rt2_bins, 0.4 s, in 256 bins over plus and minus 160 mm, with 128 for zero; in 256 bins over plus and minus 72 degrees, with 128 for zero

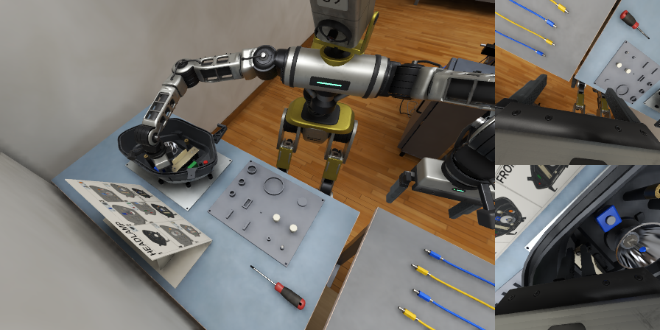R 405 -521 91, -1 0 -100, -68 -73 1, 13. L 459 240 366, 0 0 -100, 0 -100 0, 110. Base. Camera 763 -15 836, -52 -23 -82, -32 94 -7

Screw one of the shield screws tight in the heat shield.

0 129 131 128 128 128 219 225 128 128 128 128 128 128 0 128 128 128
